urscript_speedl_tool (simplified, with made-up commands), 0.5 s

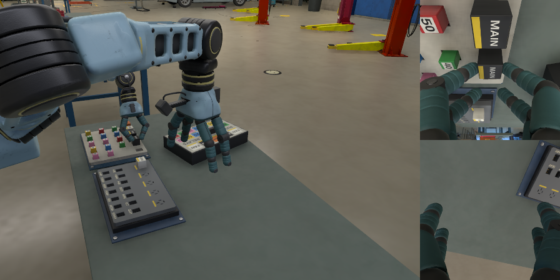R -19 325 590, 0 100 0, -68 0 73, 112, tips 19 -66 131, 19 66 131, -19 66 131, -19 -66 131. L -268 563 1112, 19 89 -41, 90 0 43, 25, tips 19 21 131, 19 -20 131, -19 -19 130, -19 18 130. Base. Camera 599, 1 46 89, 100 -2 0

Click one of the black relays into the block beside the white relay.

right: speedl(in_tool([0.000, 0.000, 0.000, 0.00, 0.00, 0.00]), a=5)
right: rq_move(0)
right: set_thumb([0.000, 0.000, 0.000])
right: set_index([0.000, 0.000, 0.000])
right: set_middle([0.000, 0.000, 0.000])
right: set_ring([0.000, 0.000, 0.000])
left: speedl(in_tool([-0.016, 0.000, -0.028, 0.00, 0.00, 0.00]), a=5)
left: rq_move(237)
left: set_thumb([0.000, -0.016, -0.006])
left: set_index([0.000, 0.024, -0.010])
left: set_middle([0.000, 0.024, -0.008])
left: set_ring([0.000, -0.024, -0.008])
set_base([0.000, 0.000, 0.000])
